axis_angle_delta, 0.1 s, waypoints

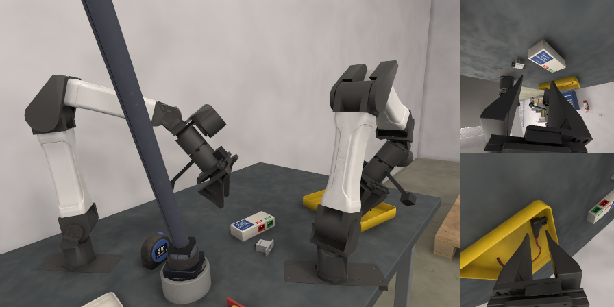R 271 -412 840, 9 56 -82, -43 77 47, 30. L 184 -48 916, 8 -57 -82, 98 -9 16, 50. Camera -453 -197 1195, 96 18 -24, 16 -98 -8

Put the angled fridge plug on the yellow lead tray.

right position: 0.4 -0.3 1.7; rotation: -0.55 -0.82 -0.14 0.6
left position: 0.0 0.0 0.0
